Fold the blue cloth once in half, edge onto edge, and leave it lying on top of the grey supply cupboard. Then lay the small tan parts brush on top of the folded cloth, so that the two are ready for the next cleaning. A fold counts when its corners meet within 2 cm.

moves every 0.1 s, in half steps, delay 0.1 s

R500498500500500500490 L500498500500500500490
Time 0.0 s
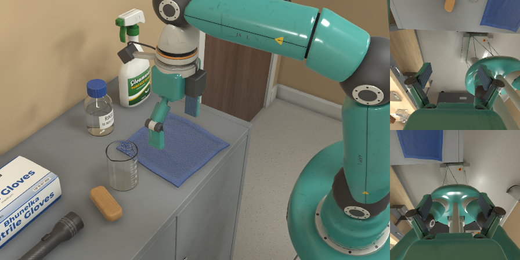C538 R548623499500600500554500584096e616581513 L496628414500600500554500584096e564583393

R494512496500488500500 L502512512500514500500
R485536488500472500476 L504532533500534500476
R475556484502458499500 L503550550501552502500
R467568480503446501461 L503558559501562502473
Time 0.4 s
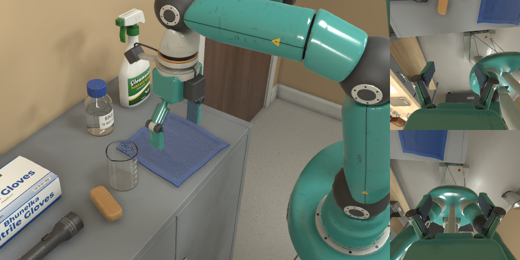C538 R544630497500600500536500593095e614582512 L497635421500600500572500569073e563583394

R466576478501442502500 L504562563501564502500
R466578478501440502460 L506562562501564502481
R466576478503440501467 L506562562501566502500
R469572479502440499467 L505562560501566502478
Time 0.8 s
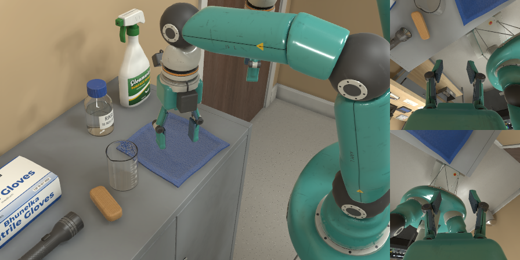C538 R537648492499600502491498600047e606584510 L497649435499600500597501526045e559583397

R472568483500440500500 L505558554501566502500
R477564485501442502492 L504554545501566502484
R480568486501446502500 L504558539501562502500
R483582487501454502500 L503568537501558502500
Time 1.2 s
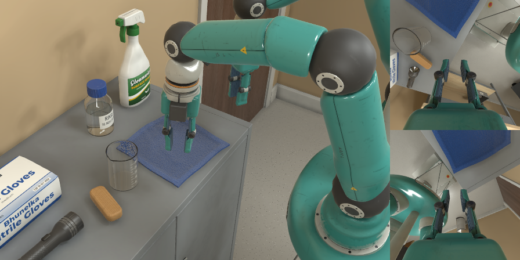C538 R531664489499600502449498586024e598588508 L498663445498600501597502476024e553584402

R483592489501462502500 L502584533501552502500
R488592492500466500500 L501596527501546502500
R494580496500470500500 L502590516501538502500
R499562498501476502500 L502572506501530502500
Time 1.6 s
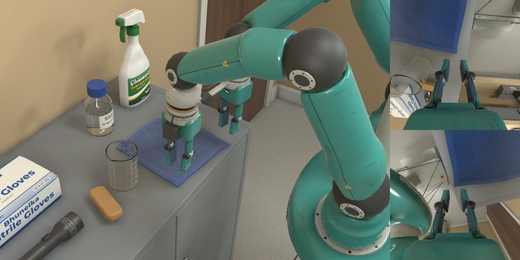C538 R528684487498600502428497569024e590593507 L498684451498600502582503443024e545588408

R502536499501486502500 L503542501501520502500
R502512499 L502514499
hold
hold
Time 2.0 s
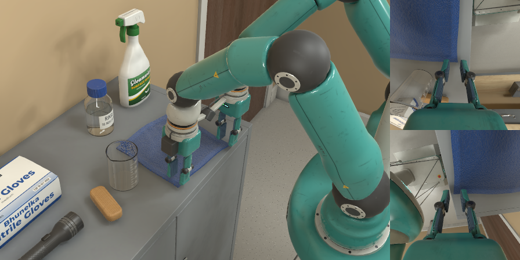C538 R528690487497600502423497564024e588594507 L498690452497600502577504436024e542589409

hold
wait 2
R501494497 L502494499
hold
R500496500
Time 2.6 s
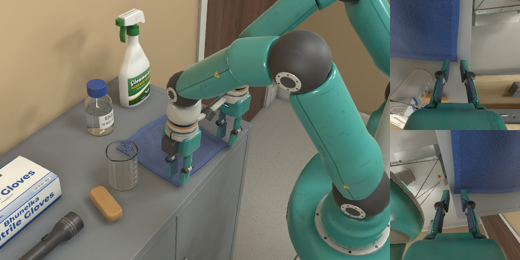C538 R528689487497600502424497564024e588594506 L498689452497600502577504436024e542589409

hold
hold
R501510497500498500500 L506510500
R503520497500496500500 L511520502500498500500
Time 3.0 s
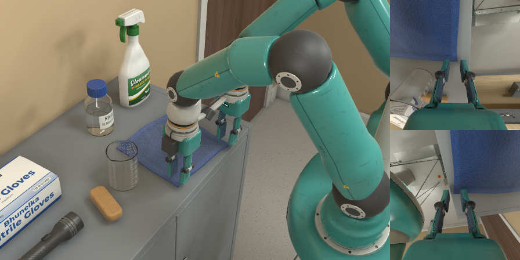C538 R528690487497600502423497564024e588595506 L499690452497600502577504436024e542589409

R502522499 L507522502
R500518500 L504518500
R502512499 L502512499
R502508499 L502508499
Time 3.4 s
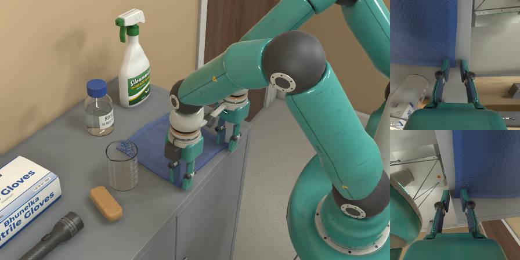C538 R528694487497600502422497563024e586596506 L500695452497600502577504437024e540590410

R502506499 L500506500
R502508499 L499506498
hold
hold
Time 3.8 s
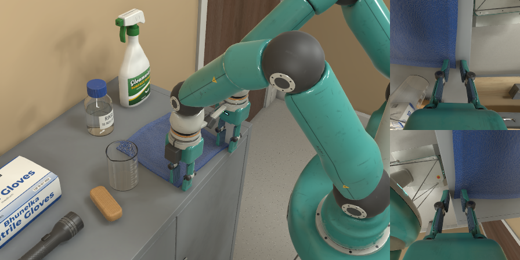C538 R528695487496600502422496563024e586596506 L500695452496600503577505437024e540591410

R497504503499500498489 L498502501499498498490
R493500505499500498475 L493500505499498498476
R492500507 L490500508499500498500
R492500507 L490500508
hold
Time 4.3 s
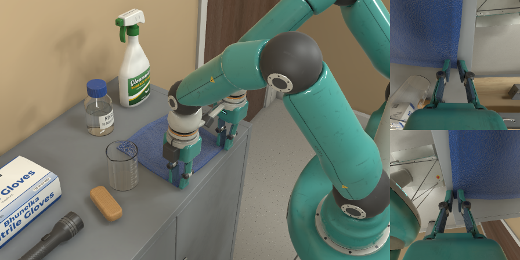C538 R527694488497600502422496563003e585597507 L498695453497600503578504437010e539591411

hold
hold
R492484507 L494484507
R484464514 L485464512
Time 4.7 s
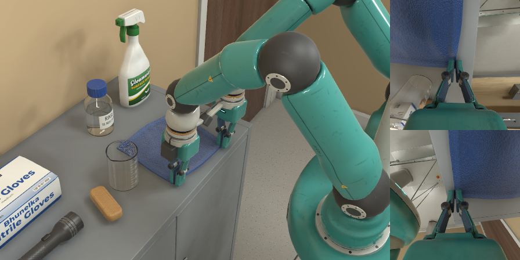C538 R526694488497600502422497563002e585597507 L498694454497600503578504437003e539591412

R476448522 L477446519
R470438524 L471434526
R464432530 L464430530
R459430534 L459430534
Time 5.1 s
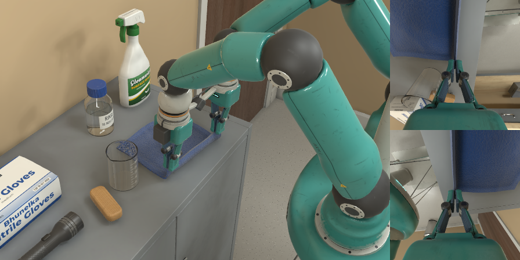C538 R520682493497600502422497563002e586596509 L492682458497600502578504437003e540591414

R453436539 L454436538
R449450542 L449448542
R445486546 L444484544
R441524547 L441522547
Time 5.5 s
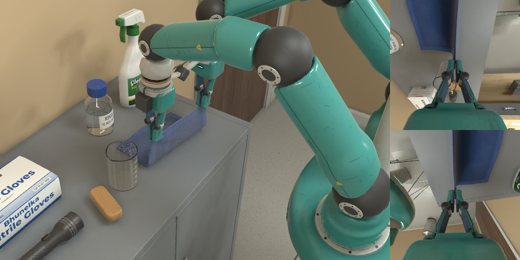C538 R509670502497600502422497563002e580602511 L481670467497600502578503437003e534595422

R444548544 L443548547
R451556540 L449558542
R461556534 L459558532
R467552527 L465552526
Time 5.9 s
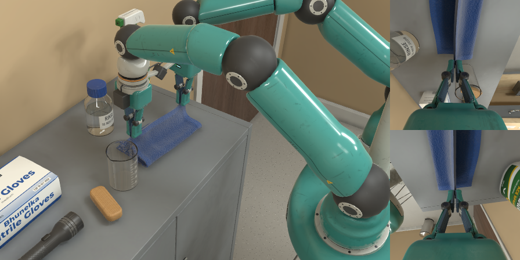C538 R497681512498600502422497563002e569616513 L469681477498600502578503437003e524607432

R473542520 L473542520
R482530515 L482532515
R492514507 L492516507
hold
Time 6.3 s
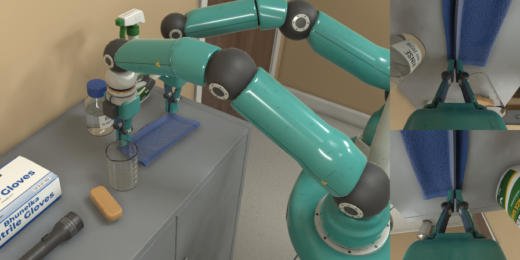C538 R492690516497600502422497563002e565623514 L464690481498600502578503437003e520614437

hold
hold
hold
R502498499500500500524 L502496499500500500523
